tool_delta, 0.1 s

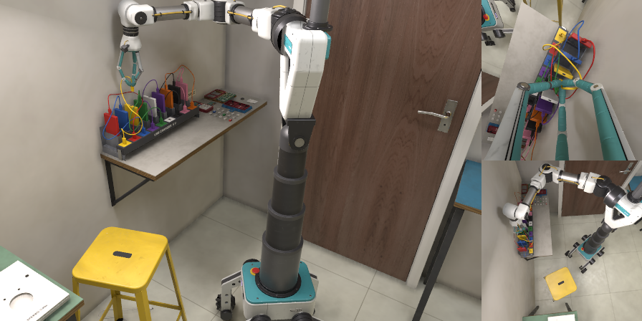R -429 634 1629, -8 100 1, -83 -7 56, 1, tips 0 -6 200, 5 3 200, -6 5 199. Base. Camera 1737, 2 52 85, 100 -4 0

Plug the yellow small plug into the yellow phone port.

R500512528500501500506t500513495i484490493m514491493 B500500500
